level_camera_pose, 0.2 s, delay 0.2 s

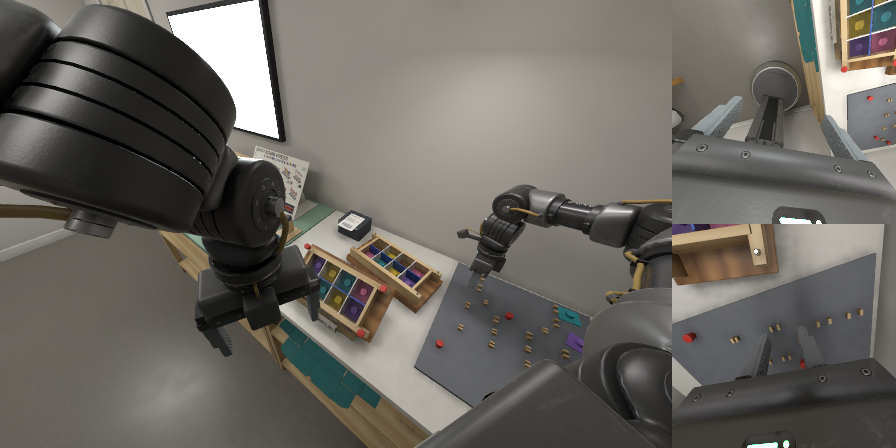R 441 575 465, 0 100 0, 66 0 75, 38. L -90 306 164, 0 100 0, 91 0 40, 110. Base. Camera 1545, 0 60 80, 100 0 0
R610644366500600500566500575038 L477576291500600500591500540110 B500500500

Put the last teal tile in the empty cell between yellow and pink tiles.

R636646361500600500562501578038 L478576291
